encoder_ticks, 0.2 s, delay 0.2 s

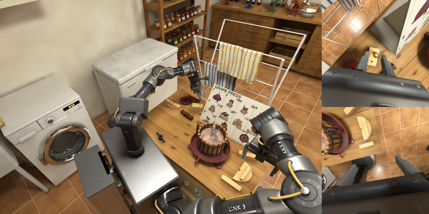R joints 139 34 -116 108 -83 39 -35, 469 -270 1101, 0 0 -100, 21 -98 0, 110. L joints 106 28 -126 48 -56 36 -104, 729 364 926, 24 -24 -94, -70 -72 0, 34. Torso joints 649. Base. Camera -53 -415 1825, 36 64 -68, 84 -53 -6
3630,2432,732,3276,1108,2490,1653,110,3252,2365,618,2592,1410,2457,868,34,649,0,0,2048

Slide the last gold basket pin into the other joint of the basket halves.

3629,2432,732,3276,1108,2490,1652,110,3248,2367,622,2598,1414,2449,871,34,649,0,0,2048
